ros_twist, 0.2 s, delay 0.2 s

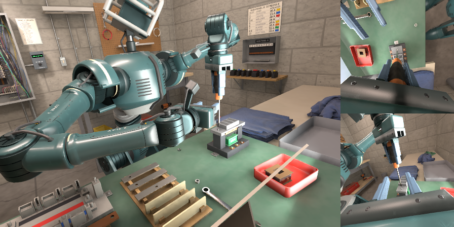R 398 -74 220, -4 100 -5, 100 4 0, 44. L 389 32 243, 0 0 -100, -75 66 0, 33. Base. Camera 643 -582 401, -58 75 -33, 81 58 -10

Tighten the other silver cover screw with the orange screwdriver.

right_twist: {linear: {x: 0.000, y: 0.000, z: 0.000}, angular: {x: 0.00, y: 0.00, z: 0.00}}
right_gripper: {position: 0.044}
left_twist: {linear: {x: -0.004, y: -0.003, z: 0.008}, angular: {x: 0.00, y: 0.00, z: 2.16}}
left_gripper: {position: 0.000}
cmd_vel: {linear: {x: 0.000, y: 0.000}, angular: {z: 0.00}}
